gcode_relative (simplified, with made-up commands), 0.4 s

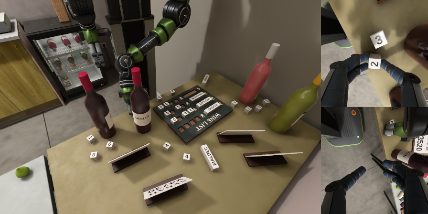R 110 -222 1045, 33 -1 -95, 95 0 33, 37, tips 0 -28 146, 12 26 146, -12 26 146. L 273 -145 845, -1 0 -100, 97 -23 -1, 21, tips 0 19 145, 12 -18 146, -12 -18 146. Base. Camera 794 -213 1389, -64 28 -72, 40 92 -1

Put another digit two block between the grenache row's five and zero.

T1 G91 G1 X0.0 Y0.0 Z0.0 A0.0 B0.0 C0.0 S37.5
T2 G91 G1 X-14.6 Y18.8 Z31.2 A-1.2 B3.7 C31.1 S5.5
